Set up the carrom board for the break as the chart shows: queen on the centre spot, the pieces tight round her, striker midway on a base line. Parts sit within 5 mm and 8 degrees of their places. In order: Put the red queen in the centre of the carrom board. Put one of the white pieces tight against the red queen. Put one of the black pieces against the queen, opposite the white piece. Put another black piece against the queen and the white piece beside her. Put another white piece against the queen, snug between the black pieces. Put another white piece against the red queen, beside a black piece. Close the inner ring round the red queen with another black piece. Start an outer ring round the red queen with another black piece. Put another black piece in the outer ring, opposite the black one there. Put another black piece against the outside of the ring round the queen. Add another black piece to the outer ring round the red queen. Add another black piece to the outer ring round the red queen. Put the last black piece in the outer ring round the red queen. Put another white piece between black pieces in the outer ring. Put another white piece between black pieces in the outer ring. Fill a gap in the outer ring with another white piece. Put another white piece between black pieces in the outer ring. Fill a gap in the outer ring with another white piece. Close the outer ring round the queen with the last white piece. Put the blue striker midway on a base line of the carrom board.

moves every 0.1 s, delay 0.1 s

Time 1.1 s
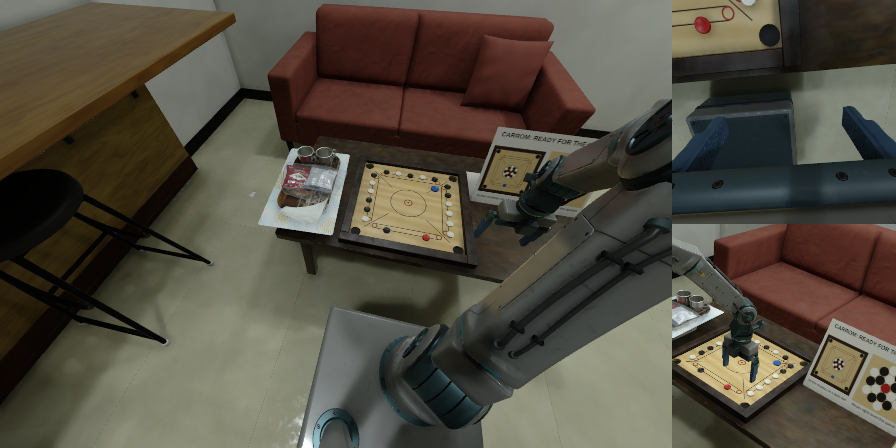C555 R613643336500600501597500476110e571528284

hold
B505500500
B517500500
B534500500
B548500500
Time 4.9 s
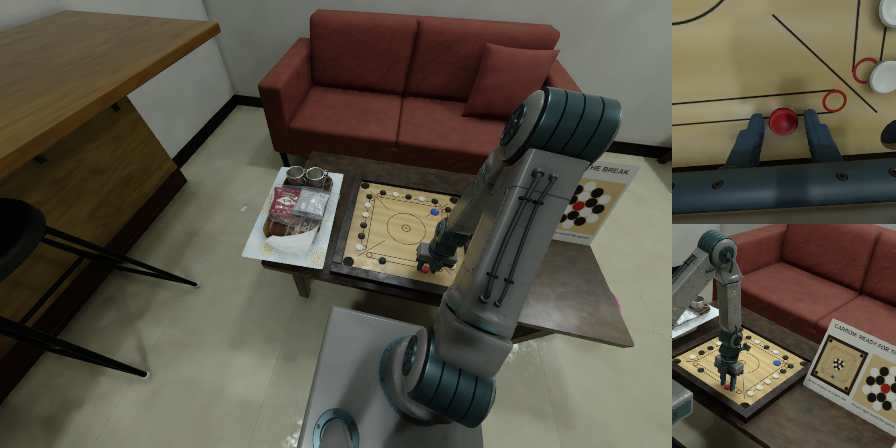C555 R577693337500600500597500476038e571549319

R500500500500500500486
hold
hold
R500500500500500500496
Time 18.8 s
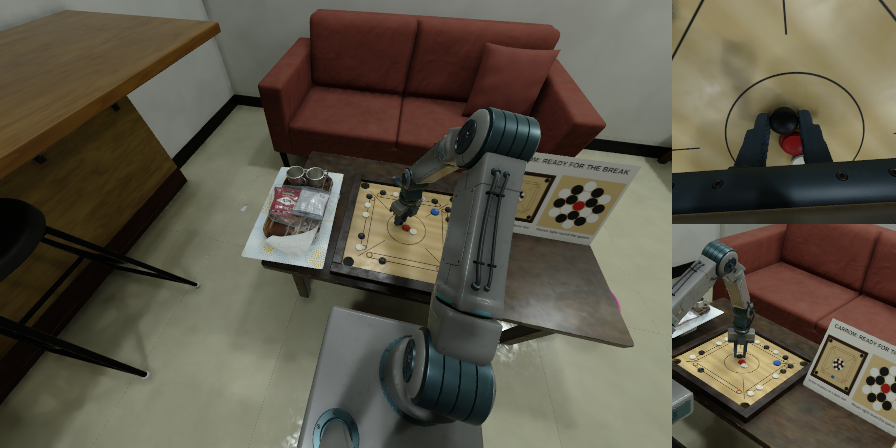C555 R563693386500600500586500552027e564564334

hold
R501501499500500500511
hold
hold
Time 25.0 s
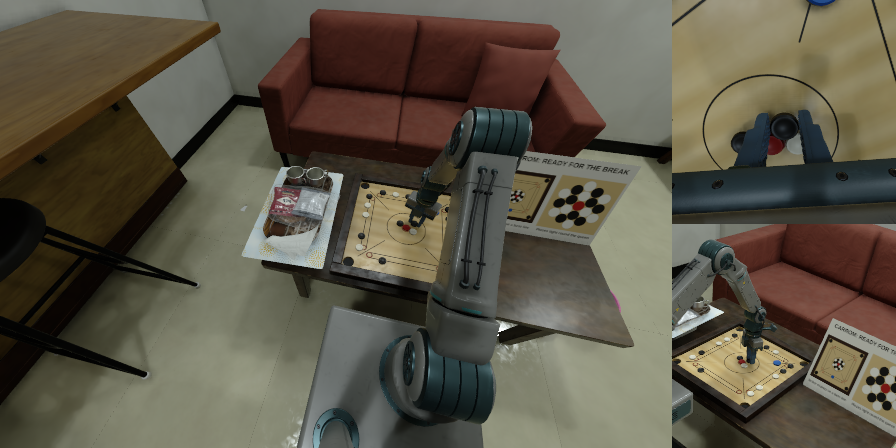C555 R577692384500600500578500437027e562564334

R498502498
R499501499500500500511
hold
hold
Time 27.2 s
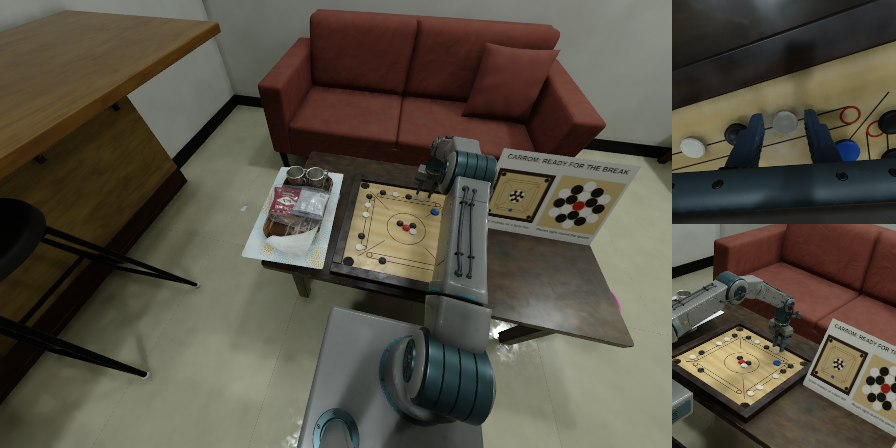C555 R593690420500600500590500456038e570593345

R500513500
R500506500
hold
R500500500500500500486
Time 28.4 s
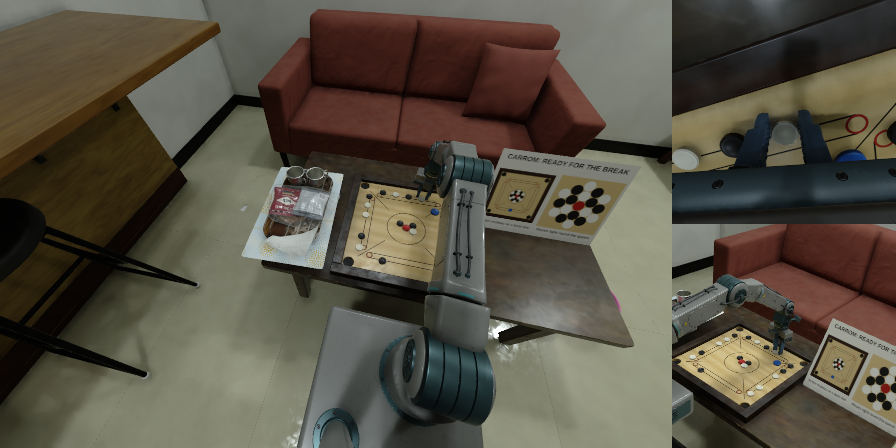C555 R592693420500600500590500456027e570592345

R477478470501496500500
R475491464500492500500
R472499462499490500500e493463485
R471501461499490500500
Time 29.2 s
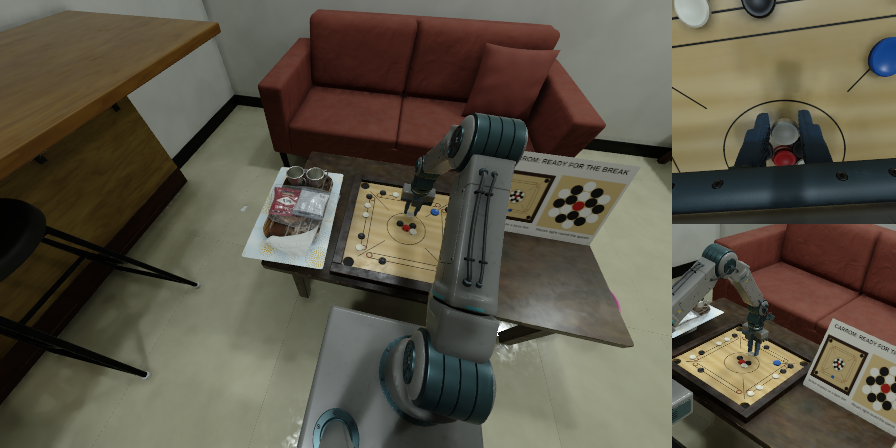C555 R572689393500600501597500475027e562564335

hold
hold
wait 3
R501500501
hold
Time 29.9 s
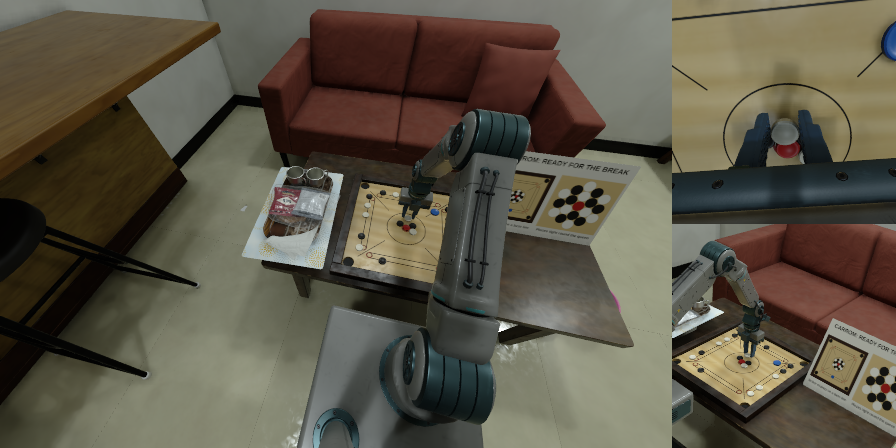C555 R571689392500600500597500476027e562564335

hold
hold
R500507499
R499514498
R499513497
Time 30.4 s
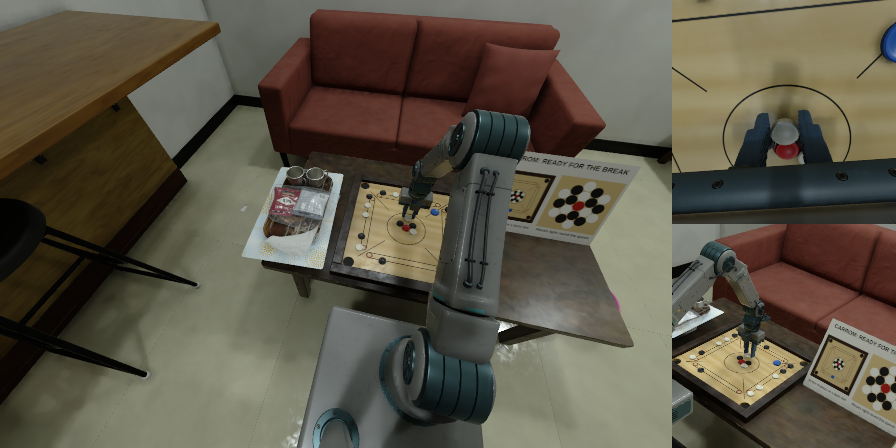C555 R571691392500600501597500476027e562566336

R499506497
R500501498
R500501499500500500511
hold
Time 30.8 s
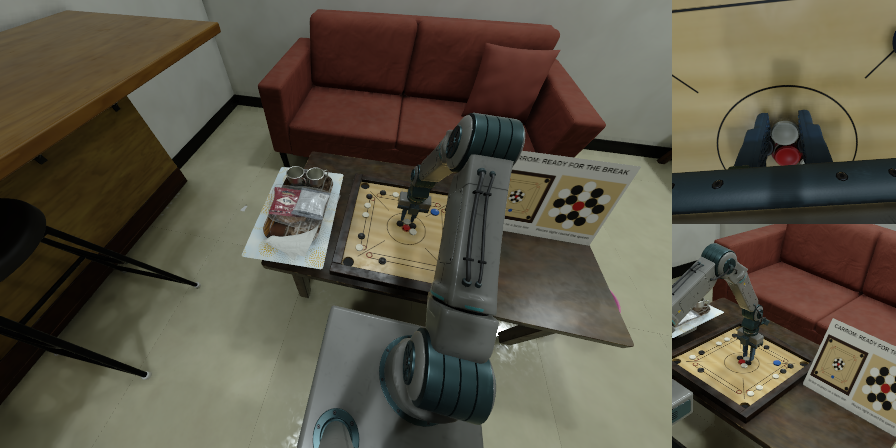C555 R571693391500600501597500476027e562566336

hold
hold
hold
hold
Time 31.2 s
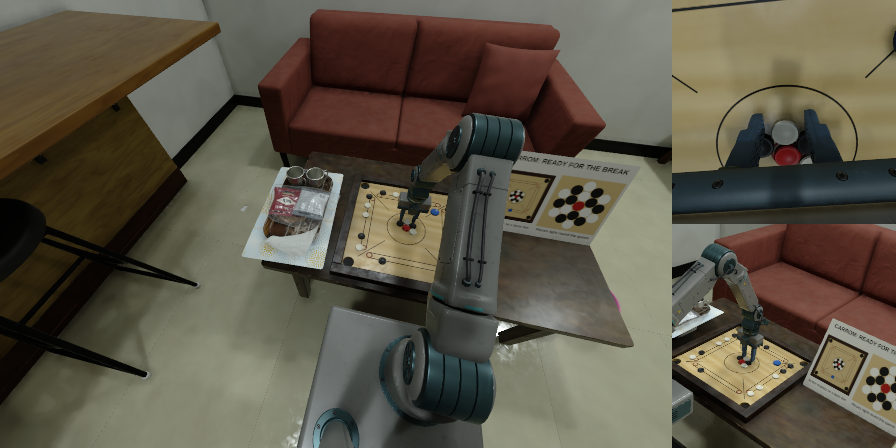C555 R571693391500600500597500476038e562567336

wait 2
R500488501
R498478502
R481481504500503500500
R461492504499506500500
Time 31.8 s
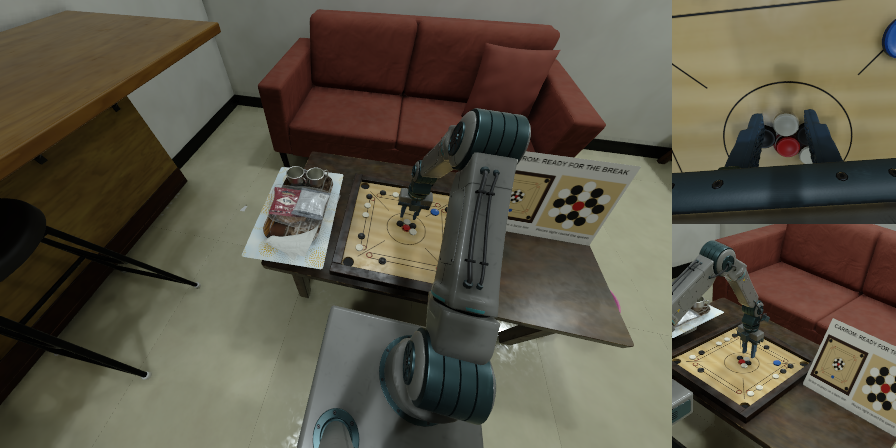C555 R568687392500600501597500475038e560563334

R449499505499507500500
R450499505500507500500
R450502505500507500500
R449503505500507500500
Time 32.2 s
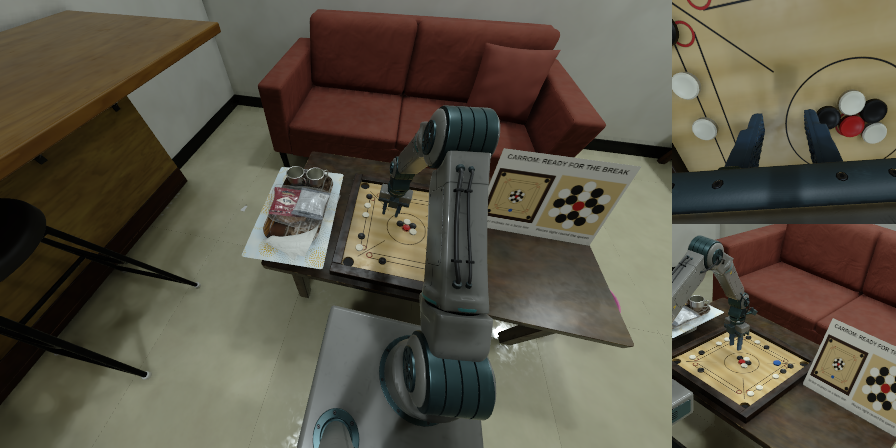C555 R548687394500600500594500465038e547563336

R449505505500507500500
R453505505500507500500
R470503503
R488501501
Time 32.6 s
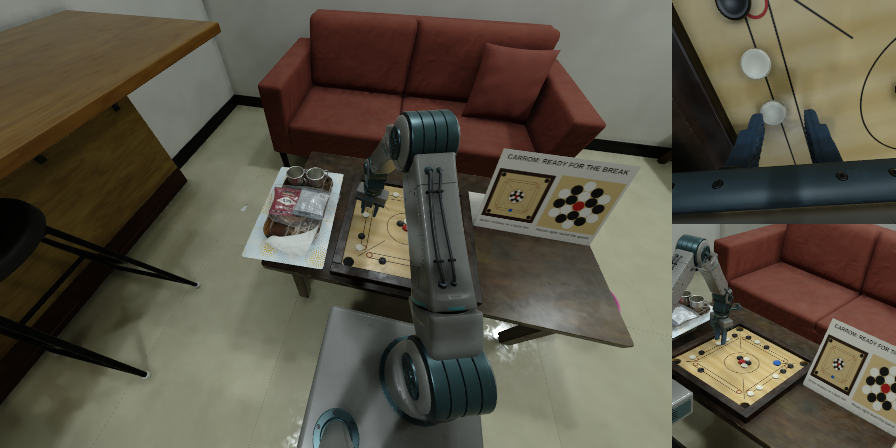C555 R530689396500600500590500457038e535565337

hold
hold
R501508500
R501514501
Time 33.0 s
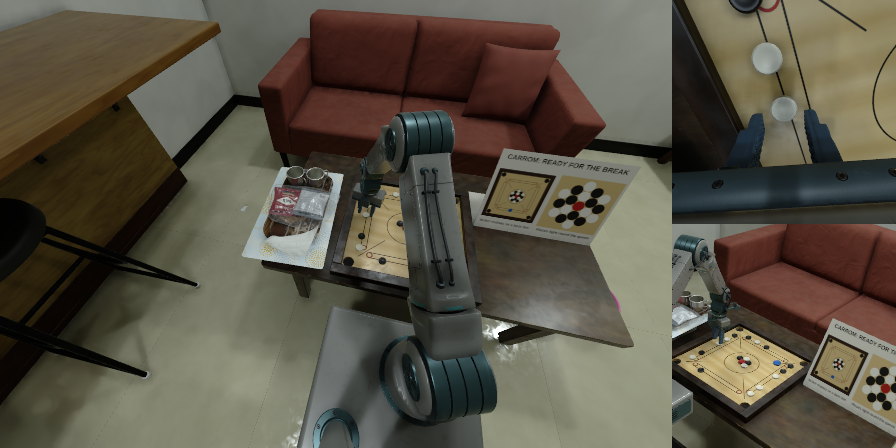C555 R529690396500600500590500457038e534566338

R500513501
R500505500
hold
hold
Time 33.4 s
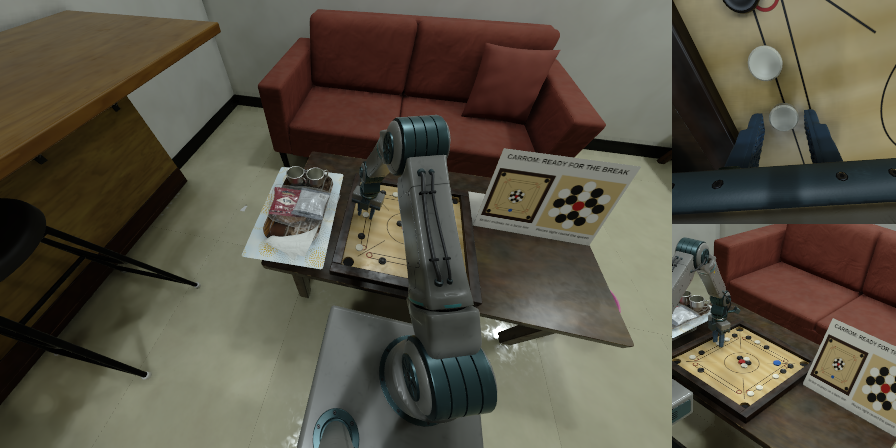C555 R529693396500600500590500457038e534568339

R500500500
R500500500500500500486
hold
hold
hold
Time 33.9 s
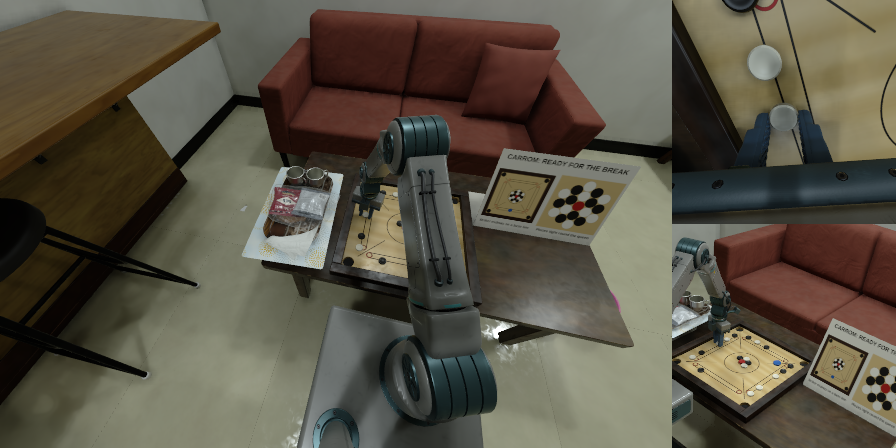C555 R529693396500600500590500457027e534568339

hold
R500500500500500500496
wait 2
R511489494
R523479487
R534480481501504500500
R538491477500508500500
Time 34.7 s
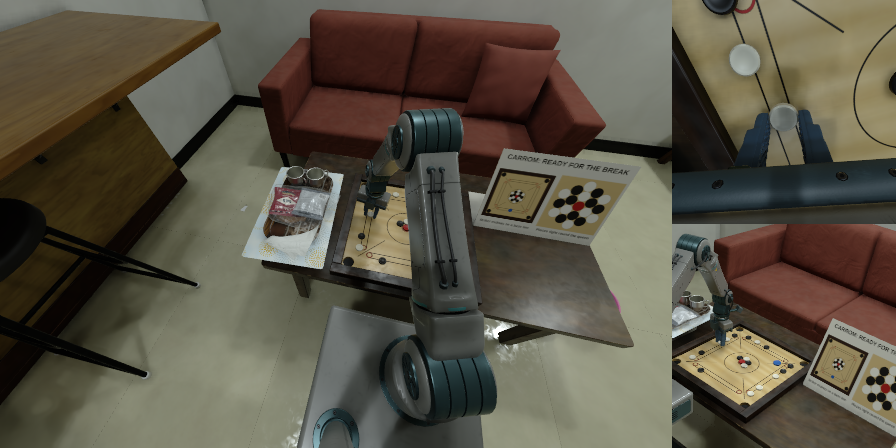C555 R537688392500600501589500455027e539561335

R541499475499511500500
R541501475499511500500
R541504476500511500500
R538506477500510500500
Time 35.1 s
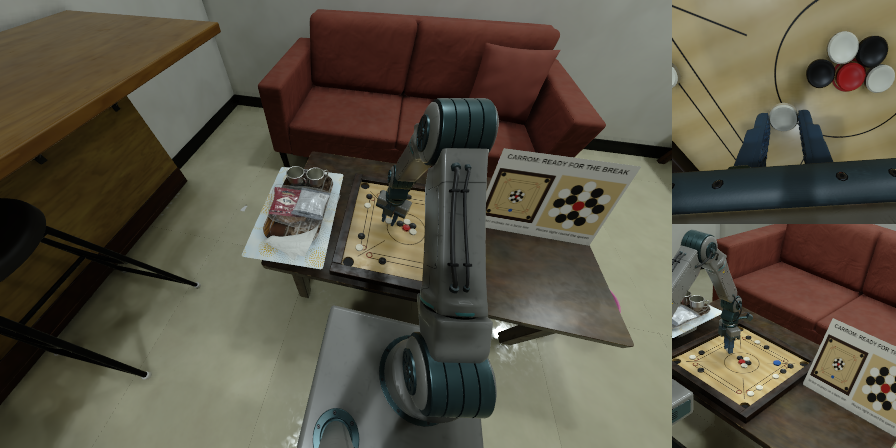C555 R554688381500600500581500442027e548557332

R525504485500506500500
R509501494
hold
hold
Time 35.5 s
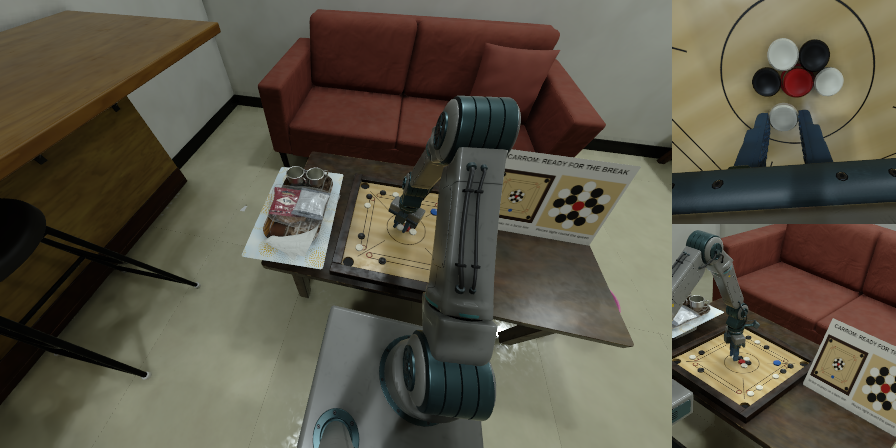C555 R560689377500600500578500438027e552556331

hold
hold
R501507501500501500500
R501514501
R502513502
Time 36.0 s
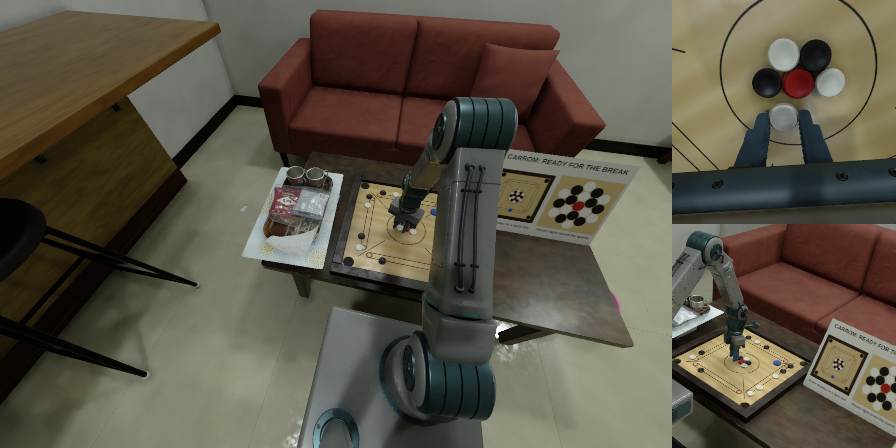C555 R561692377500600500578500437027e552558332

R502506502
hold
R500501500500500500511
hold
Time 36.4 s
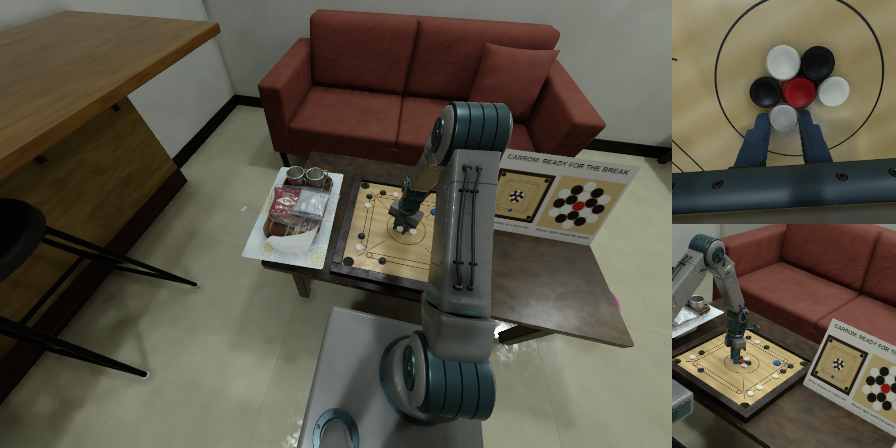C555 R561693378500600500578500437038e552560333

R500500500
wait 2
R493489493
R483479487500499500500
R466480487500496500500
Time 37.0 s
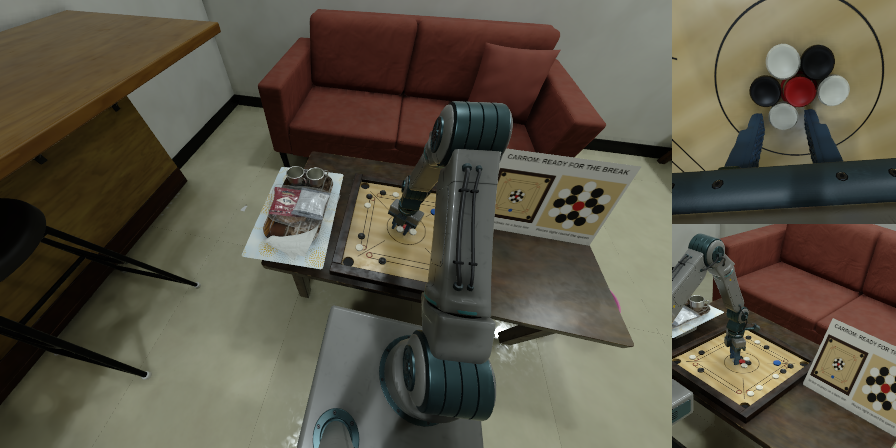C555 R559691376500600500578500437038e550556330

R454492490500492500500
R445499491500490500500
R444501490500489500500
R444504491500489500500
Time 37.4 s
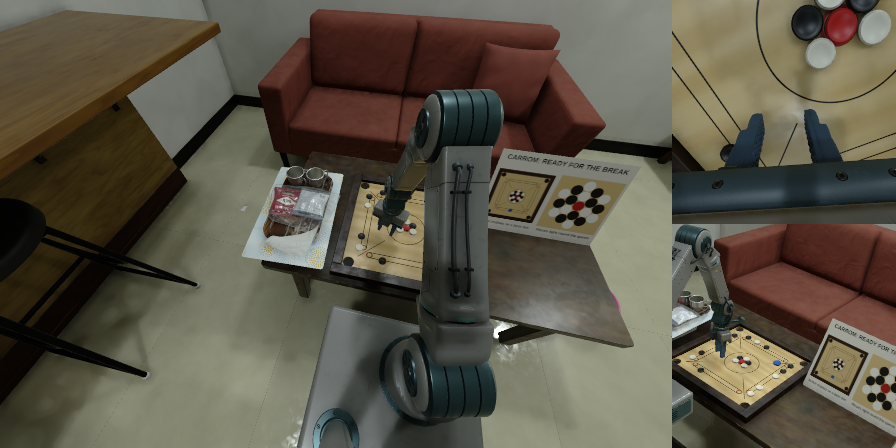C555 R540687372500600500584500446038e537552328

R449506492499490500500
R467505495499494500500
R487502498
hold
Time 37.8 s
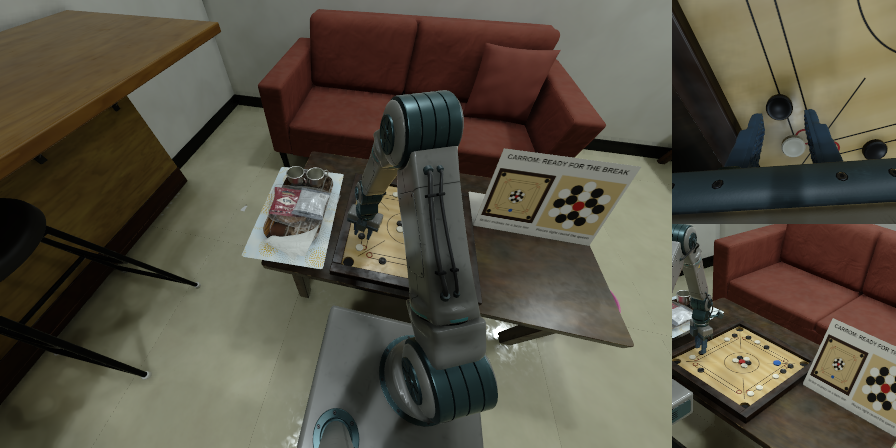C555 R523689370500600500590499456038e529553328

hold
R501507500
R500514500
R500513500
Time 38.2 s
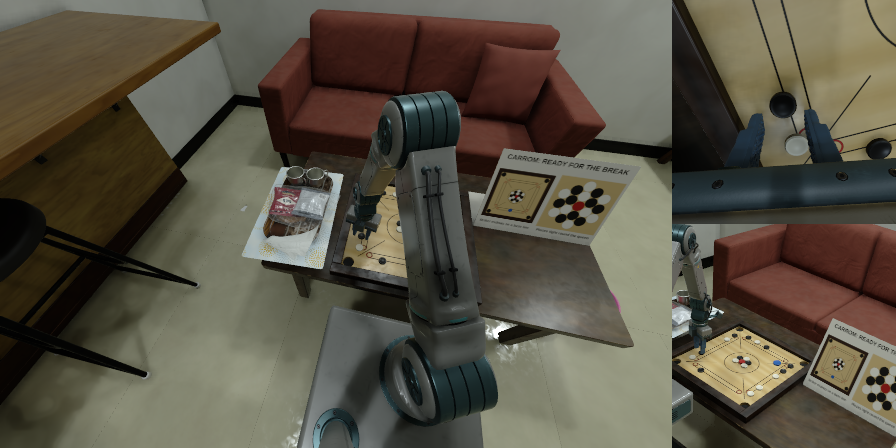C555 R523691370500600500590500456038e528555330

R500506500
hold
hold
R500500500501500500486
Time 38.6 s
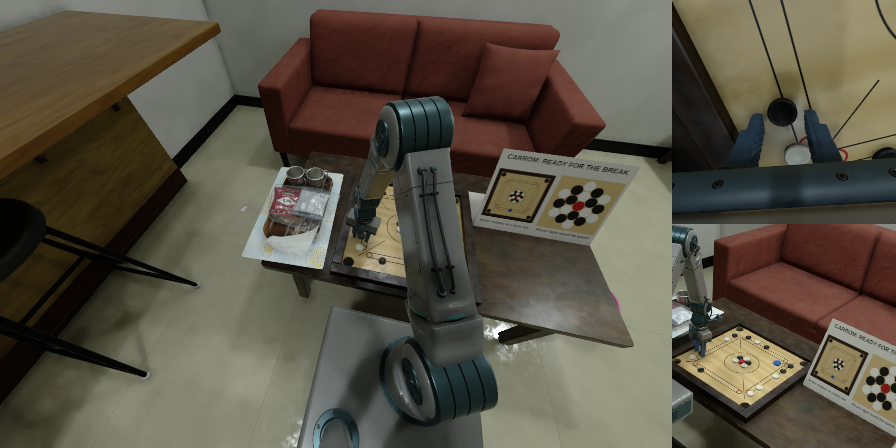C555 R523694369500600500590500456038e528557330

hold
R500500500500500500500
hold
R500499500500500500496
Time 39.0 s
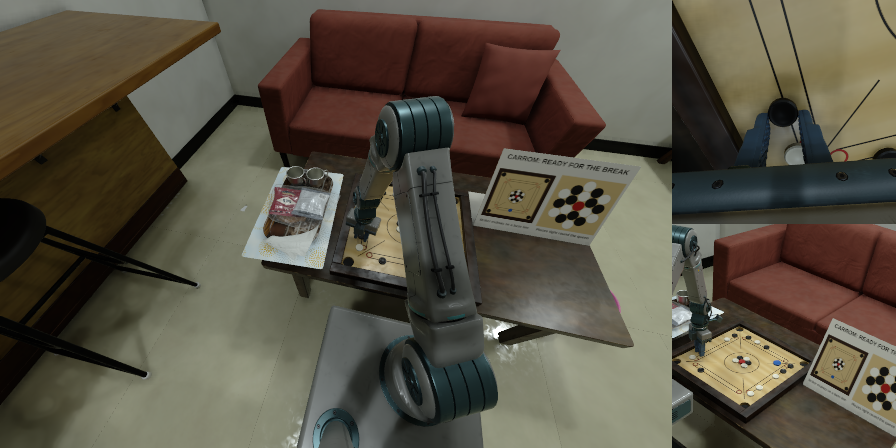C555 R523694370500600500590500456027e528557330

hold
hold
hold
R513489500
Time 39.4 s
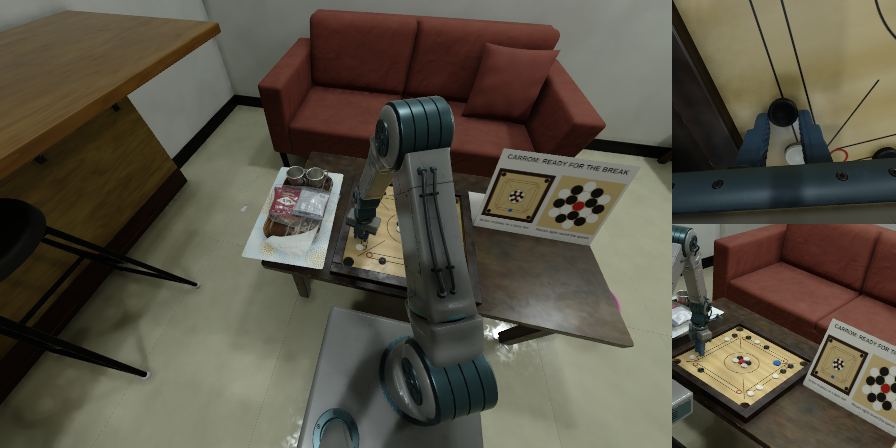C555 R523693370500600500590500456027e528556330

R526480501
R538481501500497500500
R542492501499494500500
R544498502500493500500
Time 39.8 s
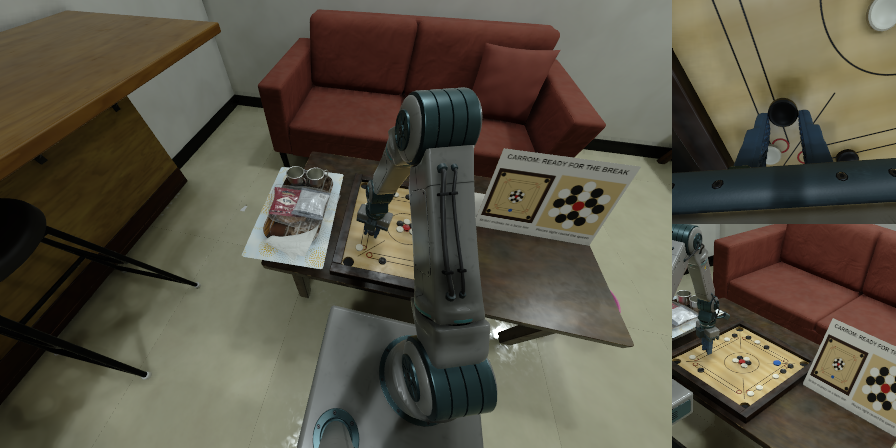C555 R536687370500600500592500460027e538552327

R545500502500493500500
R545501501500493500500
R545503501500492500500
R544504502500492500500
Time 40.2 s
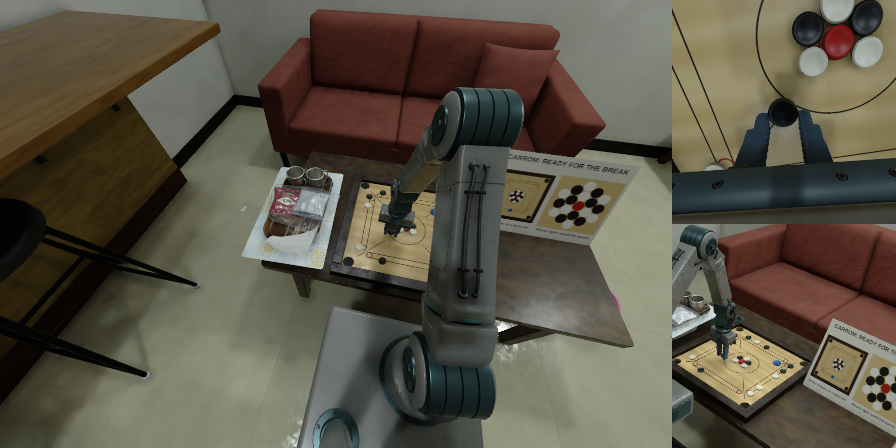C555 R555688370500600500595500470027e552552328

R541505502500493500500
R527504500
hold
hold
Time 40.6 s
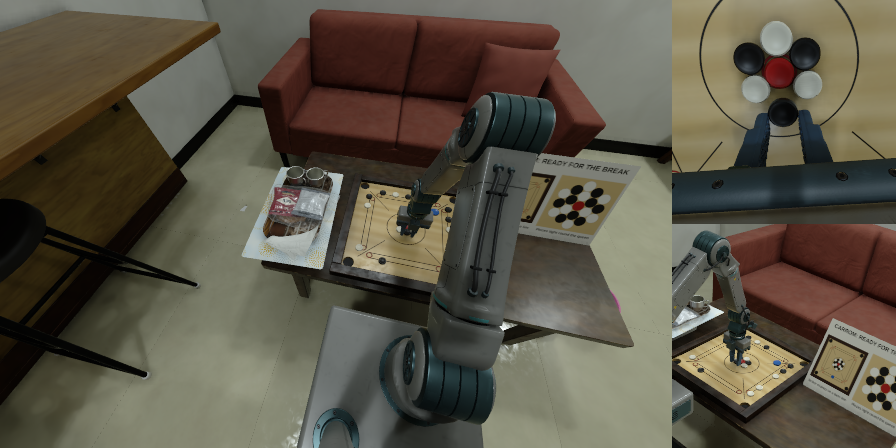C555 R566689370500600500597500476027e560554328

hold
R500506501
R500512502
R500512503
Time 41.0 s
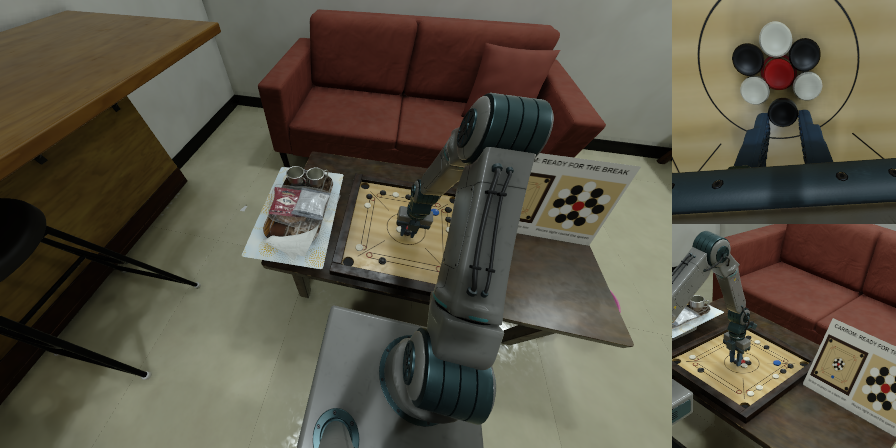C555 R566691371500600500597500476027e560556329

R500506503
hold
R500501501500499500511
hold
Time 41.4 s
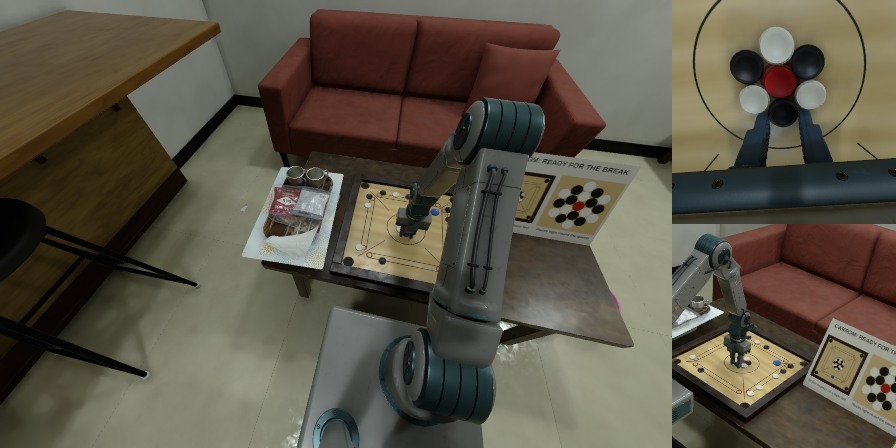C555 R566693372500600500597500476035e560557330

hold
hold
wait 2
R492489491
R482479481
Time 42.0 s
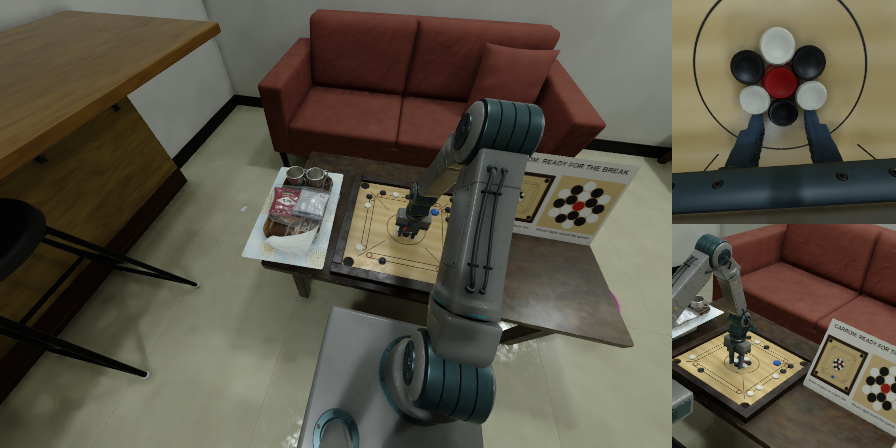C555 R566693371500600500597500477038e560556329

R473480471500504500500
R469492466500508500500
R466499463500510500500
R465502463500510500500
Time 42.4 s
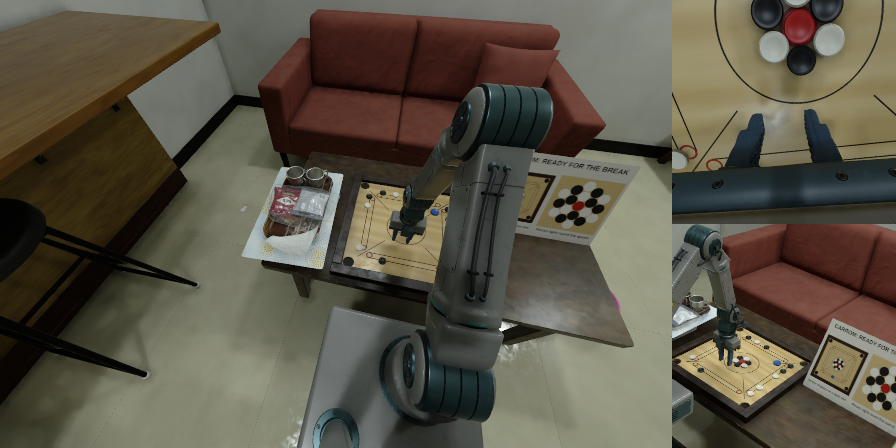C555 R555687360500600501595500470038e550548323

R465504463499510500500
R467506465499509500500
R480504477500506500500
R493502491
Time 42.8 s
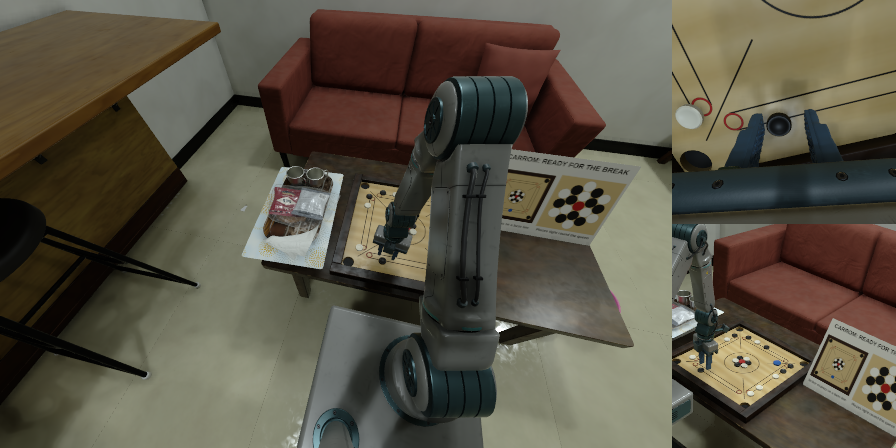C555 R541689345500600500590500457038e540546322

hold
hold
R499507500
R499514500
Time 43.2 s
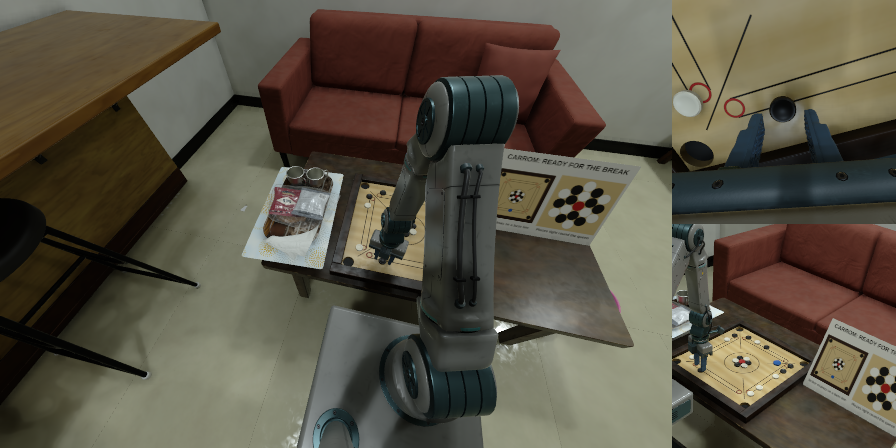C555 R540689344500600500590500456038e540546323

R499513500
R500506500
hold
hold
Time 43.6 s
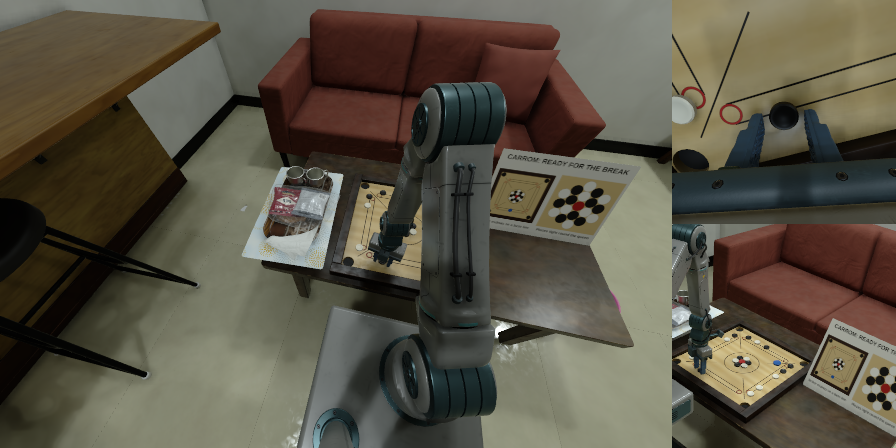C555 R540694344500600500590500456038e540549325

R500500500500500500486
hold
hold
hold
